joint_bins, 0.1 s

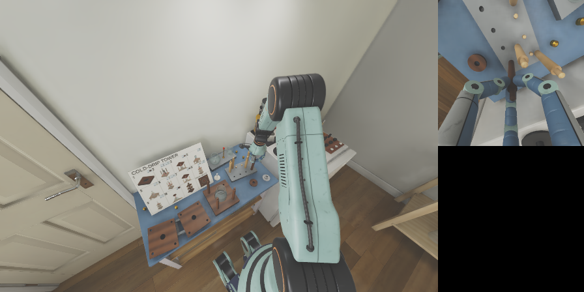R joints 35 37 101 11 33 22, 386 -299 120, 1 -1 -100, 41 -91 1, 8, tips 0 -10 145, 11 6 146, -12 7 146. Torso joints 197. Base. Camera 44 167 811, 58 -37 -73, -54 -84 0

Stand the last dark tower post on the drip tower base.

128 124 129 127 131 130 56 128 128 128 128 128 128 128 128 128 128 128 128 128
